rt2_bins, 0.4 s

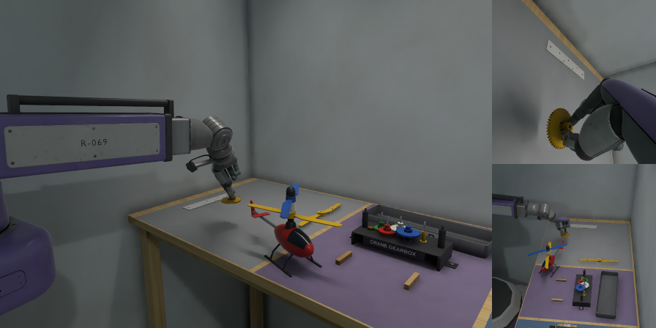R 672 -37 97, 29 -24 -93, 63 78 0, 0, tips 15 36 122, 16 59 122, 6 34 78, -8 30 71, -17 31 63. Base. Camera -100 -628 399, 80 56 -22, 57 -82 -3

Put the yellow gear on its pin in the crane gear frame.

0 154 76 164 128 128 107 254 129 131 127 129 126 128 128 128 126 128 128 127 128 128 127 128 128 128
